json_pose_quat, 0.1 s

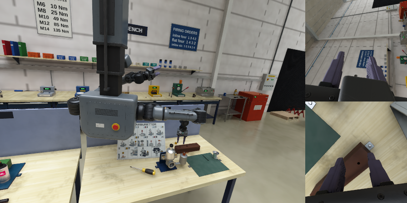R 330 -558 138, -1 1 -100, 23 97 0, 44. L 345 -284 776, 66 -68 31, 45 3 -89, 46. Base. Camera -848 -267 841, 96 1 -27, 3 -100 9
{"right": {"position": [0.330, -0.558, 0.138], "rotation": [0.003, -0.117, -0.993, -0.003], "gripper": 0.044}, "left": {"position": [0.345, -0.284, 0.776], "rotation": [0.428, -0.123, 0.575, -0.687], "gripper": 0.046}, "base": [0.000, 0.000, 0.000]}

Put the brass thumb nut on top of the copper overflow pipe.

{"right": {"position": [0.386, -0.556, 0.117], "rotation": [0.000, 0.057, -0.998, 0.001]}, "left": {"rotation": [0.428, -0.124, 0.575, -0.687]}}
